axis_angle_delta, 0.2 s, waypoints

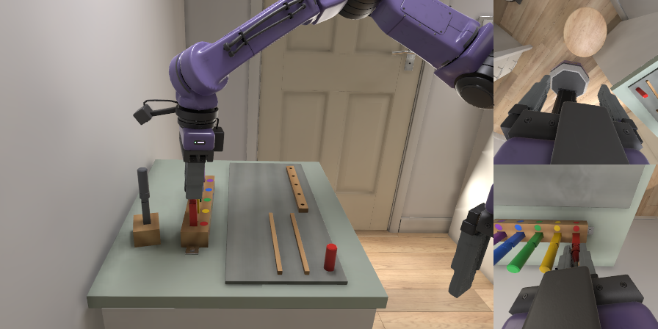R 558 -486 108, 6 -4 -100, 37 93 -2, 17. L 475 -7 165, 0 0 -100, 0 -100 0, 94. Camera 834 57 421, -54 -74 -40, -82 58 3

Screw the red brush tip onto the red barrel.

right position: 0.0 0.0 -0.1; rotation: -0.03 0.06 1.00 30.3; gripper: 0.0
left position: 0.0 0.0 0.0
